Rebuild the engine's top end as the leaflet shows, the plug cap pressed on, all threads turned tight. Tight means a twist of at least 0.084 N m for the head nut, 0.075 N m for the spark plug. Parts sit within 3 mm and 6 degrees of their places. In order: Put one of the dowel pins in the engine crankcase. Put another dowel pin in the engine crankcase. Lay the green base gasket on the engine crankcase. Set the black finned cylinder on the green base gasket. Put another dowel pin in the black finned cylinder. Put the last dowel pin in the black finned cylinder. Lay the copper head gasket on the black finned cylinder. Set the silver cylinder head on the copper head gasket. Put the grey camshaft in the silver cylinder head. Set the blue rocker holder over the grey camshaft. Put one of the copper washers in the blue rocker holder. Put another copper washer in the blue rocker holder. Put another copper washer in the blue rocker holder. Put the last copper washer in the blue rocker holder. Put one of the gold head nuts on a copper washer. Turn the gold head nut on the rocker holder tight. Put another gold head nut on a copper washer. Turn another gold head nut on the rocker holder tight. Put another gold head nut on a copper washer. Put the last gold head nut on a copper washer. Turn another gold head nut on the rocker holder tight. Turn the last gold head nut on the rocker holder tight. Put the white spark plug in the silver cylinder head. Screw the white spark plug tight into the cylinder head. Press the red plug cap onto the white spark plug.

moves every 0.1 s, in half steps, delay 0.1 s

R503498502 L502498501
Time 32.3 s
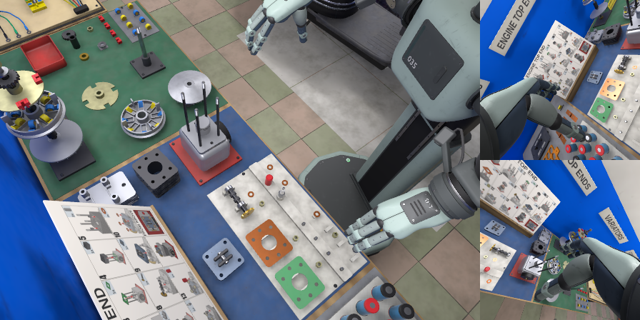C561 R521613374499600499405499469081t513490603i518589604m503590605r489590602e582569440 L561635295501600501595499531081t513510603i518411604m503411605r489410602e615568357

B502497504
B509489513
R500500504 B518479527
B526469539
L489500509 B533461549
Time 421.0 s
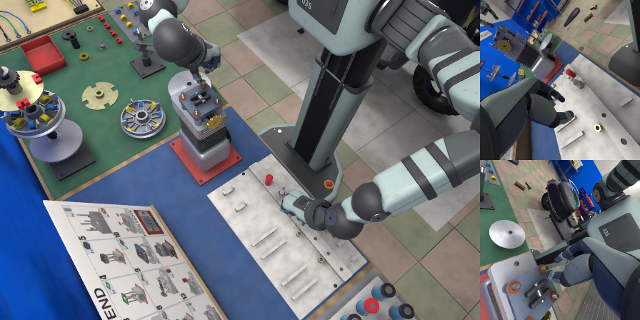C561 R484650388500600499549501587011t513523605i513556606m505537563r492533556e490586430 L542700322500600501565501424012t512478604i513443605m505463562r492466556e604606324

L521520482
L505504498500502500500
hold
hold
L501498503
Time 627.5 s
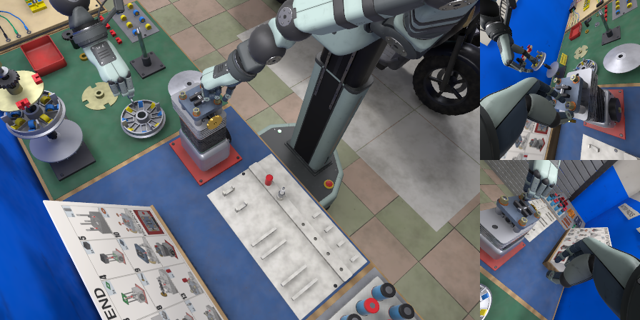C561 R442648373500600500560500420011t512523604i513556605m506536562r491534555e470592449 L493656376501600500600499501010t513477604i513445605m506464562r492466555e570564355

L501498503500396500500
L498498504499394502500
L501500503499394502500
L502500501500394500500
L503500499500402500500e436542541
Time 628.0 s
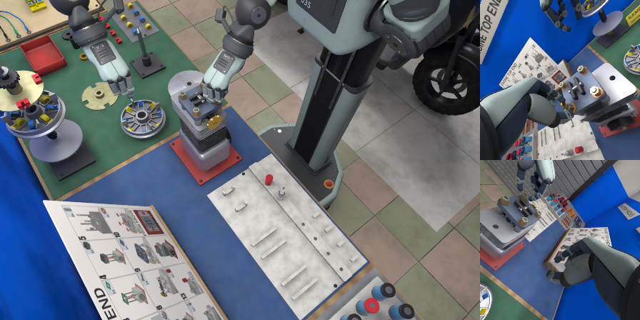C561 R442648374501600500560499420011t512523604i513556605m506536562r491534555e470593449 L493656377501600500556499583010t513477604i513445605m506464563r492466555e554559383

L504508500499438502500
L506514497
L506508497
L507502499500500500500
hold
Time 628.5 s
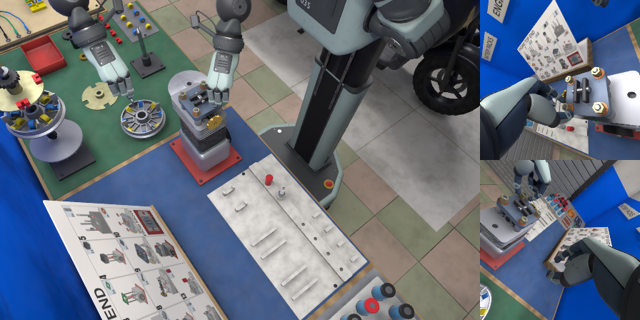C561 R442648373501600500560500420011t512523604i513556605m506536562r491534555e470593449 L493658377501600500521500598010t513477604i513445605m506464563r492466555e545565389

hold
Lt500499500i500501500
Lt500496500i500504500
hold
Lt500496500i500504500
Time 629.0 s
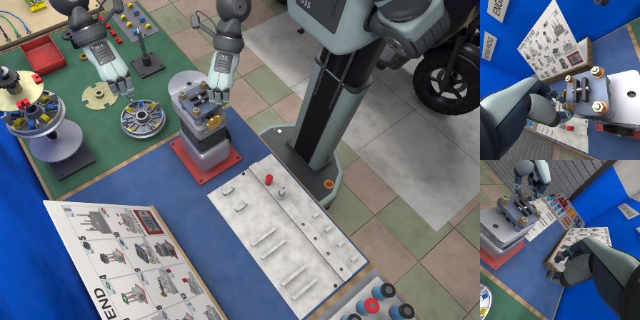C561 R442648374501600500560499420011t512523604i513556605m506536562r491534555e470593449 L493658377501600500521500598007t513475604i513447605m506464563r492466555e545565389

Lt500496500i500505500
L502498501t500501500
Lt500499500i500501500
Lt501488496i502512495m500500498r500500499
Lt502477491i504522489m500500497r500500497
Lt504471486i506527484
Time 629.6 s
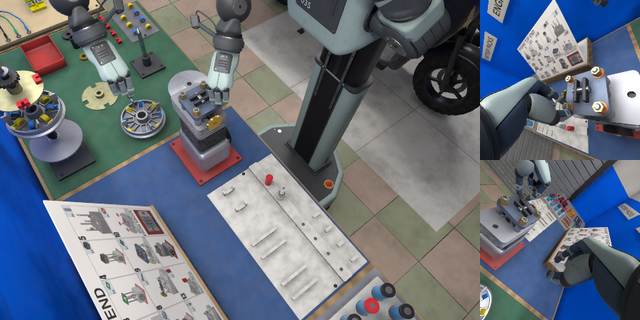C561 R442648374501600500560499420011t512523604i513556605m506536562r491534555e470593449 L493658377501600500521500598002t513472604i513452605m506464562r492466555e545565389

Li505526485m500500497
Lm500500497r500500498
Lr500500498
Lm500500497r500500498
L504498500500502500500
L504498500500512500500m500500497r500500498
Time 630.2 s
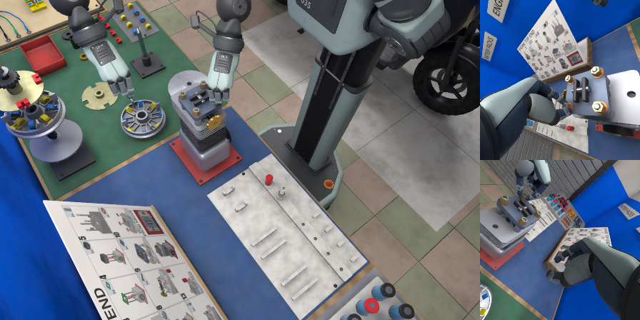C561 R442648374501600500560499420011t512523604i513556605m506536562r491534555e470592449 L493658377501600500521500598001t512471604i514452605m506463556r492466550e545565389

L503498499500528500500
L503498499502560501500
L503498499502592501500m500499498r500499498e548478426
L504498500502606501500
L504498500500608500500
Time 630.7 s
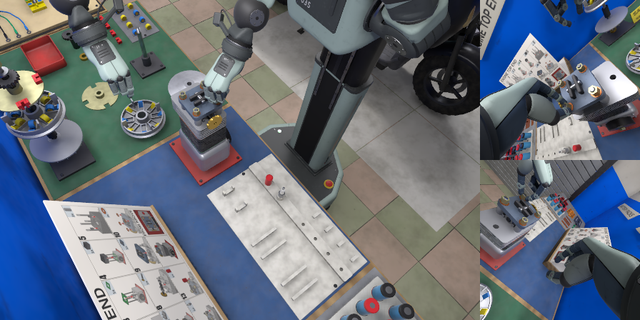C561 R442648374501600500560499420011t512523604i513556605m506536562r491534555e470592449 L493658377501600500568499573001t513471604i514452605m506463553r492465548e552561381

L504498500500608500500
L504498500500606500500r500499500e562524397
L505498498500606500500
L505498498500608500500
L505500498500610500500
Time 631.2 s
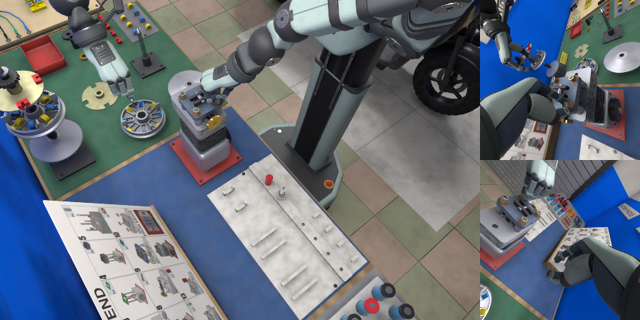C561 R442648374501600500560499420011t512523604i513556605m506536562r491534555e470592449 L493658377501600500599499483001t514470603i514451605m506462553r492464547e568565354

L504500500501612498500
L505500503501612498500
L507500504499612497500t498475488
L506500501499612497500
L506500501499610497500
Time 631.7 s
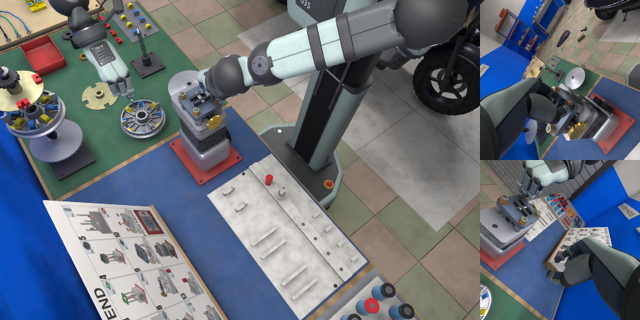C561 R442648374501600500560500420011t512523604i513556605m506536562r491534555e470592450 L492658377500600500537500407000t517469603i513450605m506462552r492464547e564574347

L507500499499594497500t498476488i506529484
L507500499499572497500
L508498497499540497500
L508498497499514497500
hold
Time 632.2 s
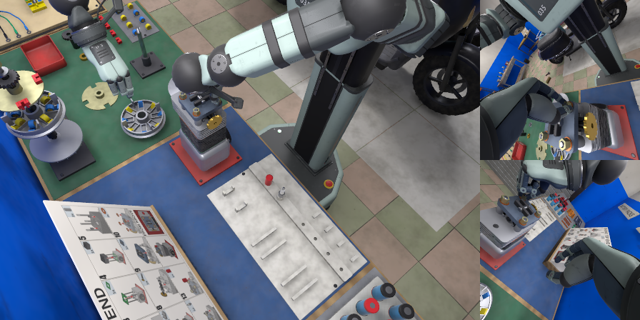C561 R442648374501600500560499420011t512523604i513556605m506536562r491534555e470592450 L492658377500600500474500403000t516469603i513451605m506462552r492464547e549578355

Lt498475488
L508500497499504497500
L508500497499524497500
L505498498498546499500
L505500498498538499500
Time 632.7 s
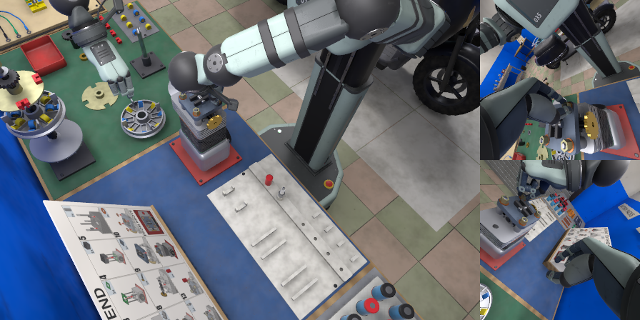C561 R442648374501600500560499420011t512523604i513556605m506536562r491534555e470592450 L492658377500600501462501407001t514470604i513450605m506462552r492464547e547579357

hold
hold
hold
L506498497498538499500t498475488
L505498498498570499500
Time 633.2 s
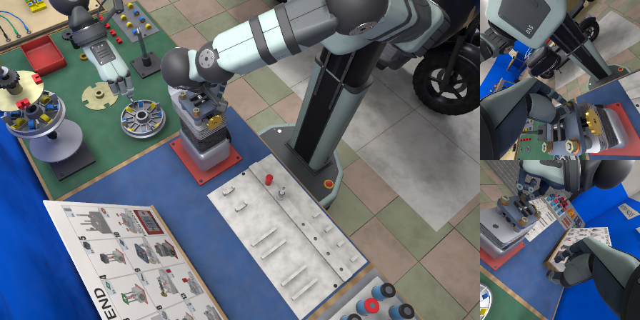C561 R442648374501600500560499420011t512523604i513556605m506536562r491534555e470592449 L492658377500600501449501414001t515470604i513450605m506462552r492464547e544580360

L505498498497554496500
hold
L506500497498504499500
hold
L505498498500508500500
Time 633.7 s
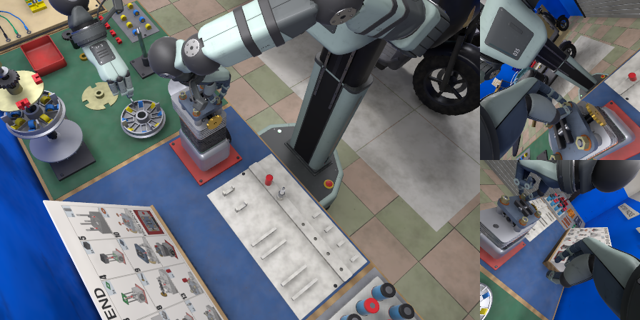C561 R442648374501600500560499420011t512523604i513556605m506536562r491534555e470592449 L492658377501600500425501434001t515470604i513450605m506462552r492464547e539582367

L505498498500540500500
L505500498498566499500
L503498499498552499500
hold
Lt503476488i503515491
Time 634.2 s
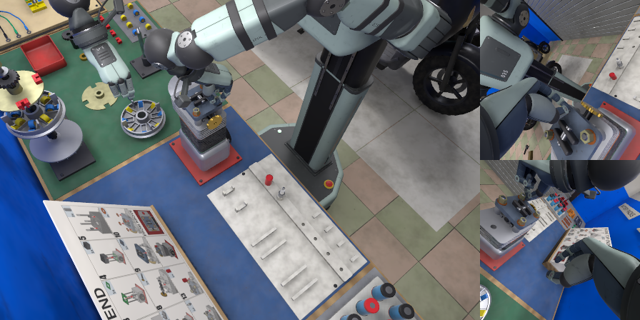C561 R442648373500600500560500420011t512523604i513556605m506536562r491534555e470592449 L493658375501600501407501463000t513466603i516463601m506462552r492464547e535583374

hold
Lt500507502i497486505m499501507r500502506
Lt500510502i497482505
Lt500510501i497481504r500501505
Li497480504m500500505r500500504
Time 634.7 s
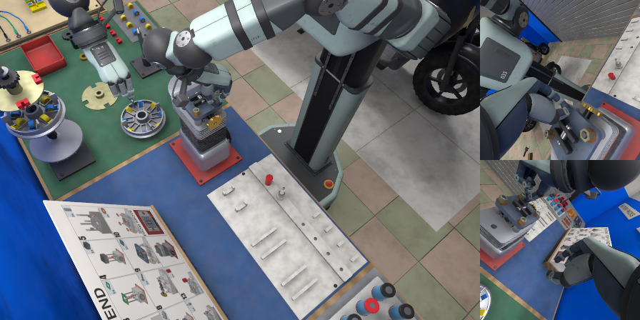C561 R442648373500600500560500420011t512523604i513556605m506536562r491534555e470592450 L493658375501600500407501463000t512473604i515461602m505464558r492466552e535582374

Li497481503m500501503
Li496480504m500500502
L503498515i496478504
L505488516i496477504
L505478516i495475503
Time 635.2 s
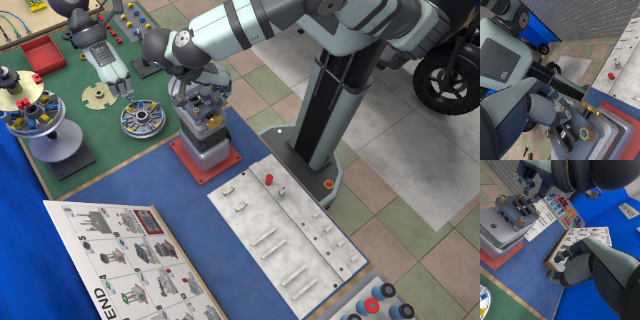C561 R442648373501600500560500420011t512523604i513556605m506536562r491534555e470592450 L493657375501600501407501464010t513476604i513445605m505464562r492466555e535582374

L503470506i499500500
L502474501i501510499
L502486496i502512499
hold
hold
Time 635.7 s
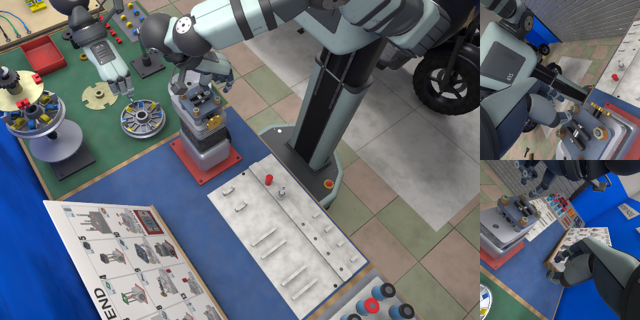C561 R442648374501600500560499420011t512523604i513556605m506536562r491534555e470592449 L493652377501600500407501464011t513477604i512442605m505464562r492466555e536580374

hold
hold
L504498502
hold
hold
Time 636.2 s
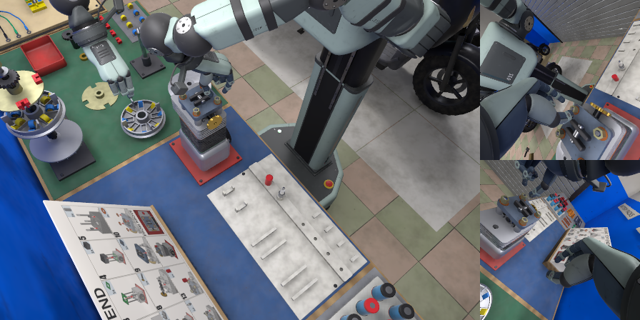C561 R442648374501600500560499420011t512523604i513556605m506536562r491534555e470592450 L493652377501600500407501463011t513477604i513444605m505464562r492466555e536580374

L504500502
hold
L504498502
hold
L504498500499480502500
L503500499499442502500
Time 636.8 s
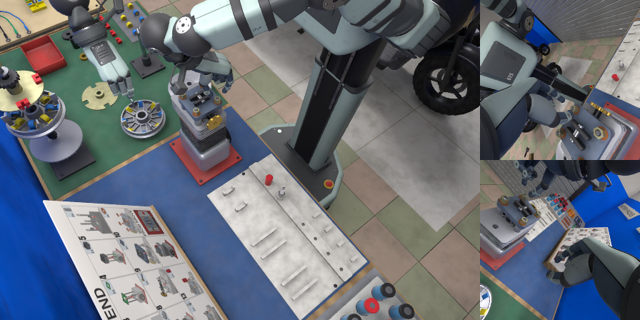C561 R442648374501600500560499420011t512523604i513556605m506536562r491534555e470592449 L493652377501600500407501463011t513477604i513444605m505464562r492466555e536580374

L503500499500414500500
L506500497500406500500
L505498498502406501500
L504496500502406501500
L504496502500406500500e564488441
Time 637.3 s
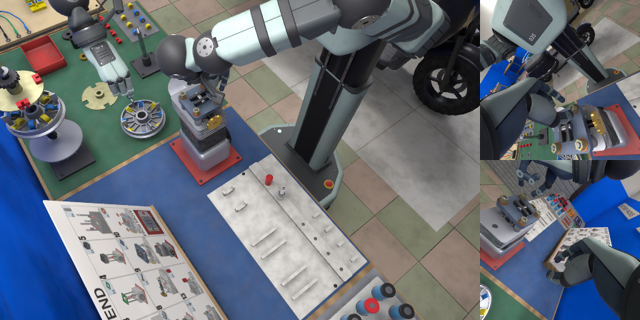C561 R442648373501600500560500420011t512523604i513556605m506536562r491534555e470592449 L493652377501600500455500411011t513477604i513444605m505464562r492466555e547577359

L504498502500406500500
L502498501499406502500
L500498500499406502500
L502498501500426500500
L502498501500464500500
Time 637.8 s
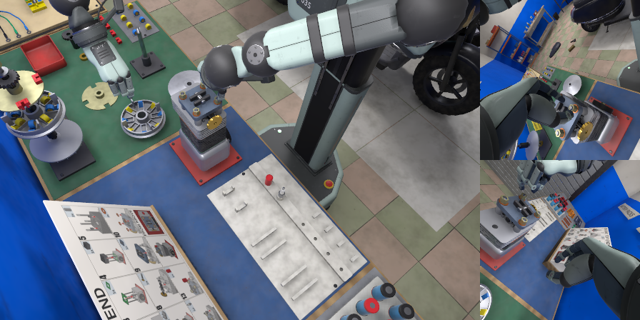C561 R442648373501600500560500420011t512523604i513556605m506536562r491534555e470592449 L493652377501600500540500408011t513477604i513444605m505464562r492466555e565573347

hold
hold
hold
hold
L503512504
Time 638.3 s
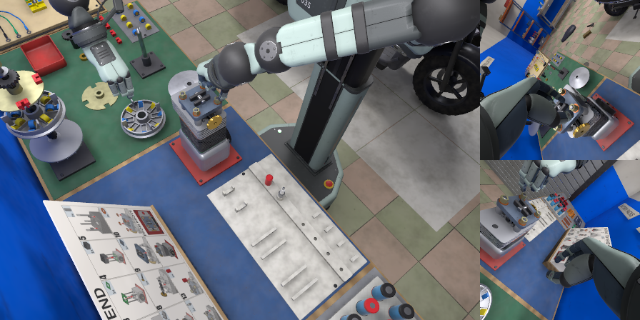C561 R442648374501600500560500420011t512523604i513556605m506536562r491534555e470592449 L493652377501600500554500416011t513477604i513444605m505464562r492466555e568572346

L503526506501500503500
L502530505
L501524503
L501514503
hold
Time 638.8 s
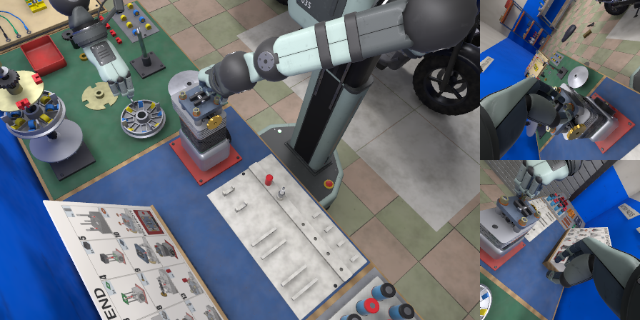C561 R442648374501600500560500420011t512523604i513556605m506536562r491534555e470592449 L493657377500600501554501416011t513477604i513444605m505464562r492466555e566574345

L504498502500502500500
L504498502
L502498501500500500500
hold
Lt500497500i500504500
hold
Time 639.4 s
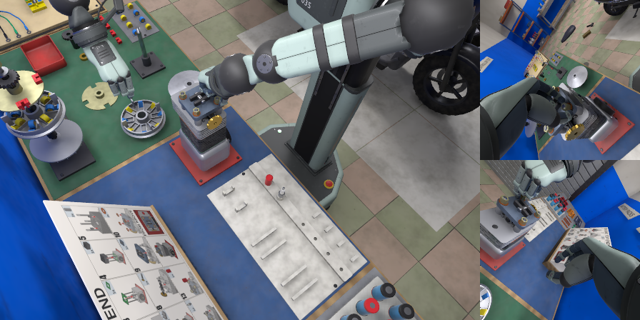C561 R442648374500600500560500420011t512523604i513556605m506536562r491534555e470592449 L493658377500600501554501416011t513477604i513444605m505464562r492466555e566574345

L502498501i500504500
Lt500497500i500504500
Li500504500
L502500501t500497500i501504500
Lt500497500i500499500
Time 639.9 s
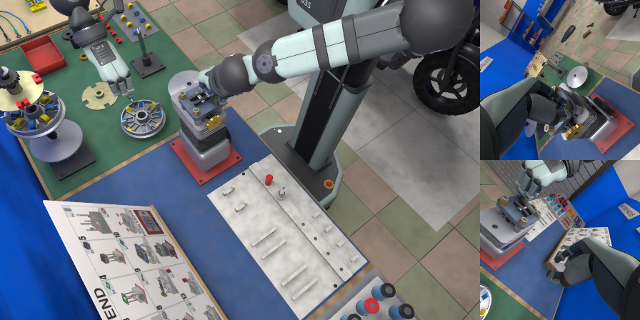C561 R442648374501600500560500420011t512523604i513556605m506536562r491534555e470592449 L493658377500600501554501416004t513473604i513449605m505464562r492466555e566574345

Lt500495499i501506498
Lt502484494i503517493m500500498r500500498
Lt503475488i505527486m500500497
Lt503473487i505528485r500500497
Li505528485m500500497
Lr500500498
L502498501m500500497r500500498
Lt504473486r500500498
L502498501500502500500
L502498501500512500500m500500498r500500498
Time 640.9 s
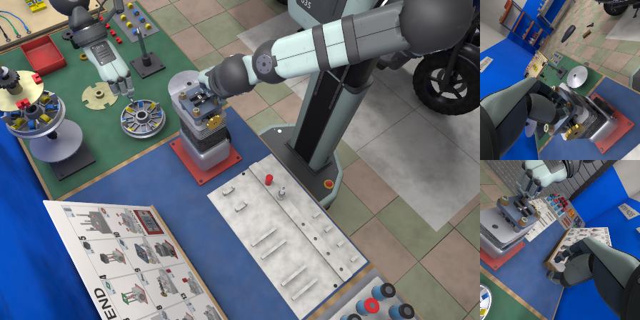C561 R442648374501600500560500420011t512523604i513556605m506536562r491534555e470592449 L493658377500600501554501416000t512470604i513451605m505463557r492466551e565574345

L502498501500524500500
L502498501500534500500
L502498501500540500500t503474487m500500498r500499498
L504498502500528500500
hold
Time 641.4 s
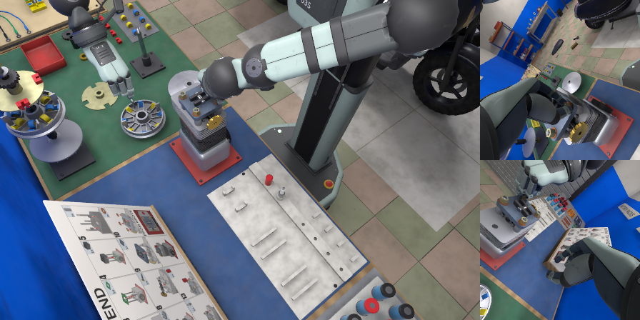C561 R442648373501600500560500420011t512523604i513556605m506536562r491534555e470592449 L492658377500600501532501405000t515470604i513451605m505463554r492466549e561576347

hold
Lt500474487m500499499r500499499
L504498502500508500500
L504498502499544502500
L504498502499576502500
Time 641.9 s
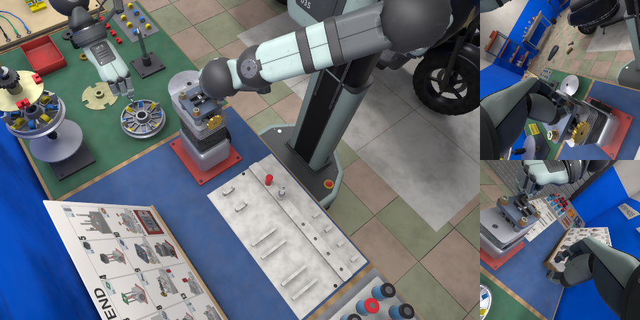C561 R442648374501600500560500420011t512523604i513556605m506536562r491534555e470592450 L492658377500600501526501403001t516470604i513451605m505462553r492464547e560576348

L504500502498558499500t498475487
L505500503499524497500
L508498502t493475488
hold
hold
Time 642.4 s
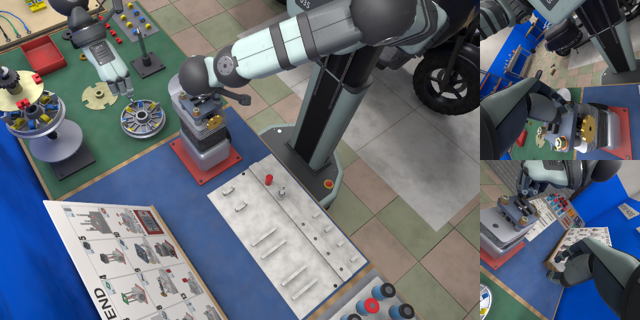C561 R442648374501600500560499420011t512523604i513556605m506536562r491534555e470592450 L492658377500600501489501401000t520469603i513451605m505462552r492464547e552578353

L503498499t494475487i506527484
hold
Lt500480489i505523486
Li505523487
Lt496505503i499494502m500501510r500502509
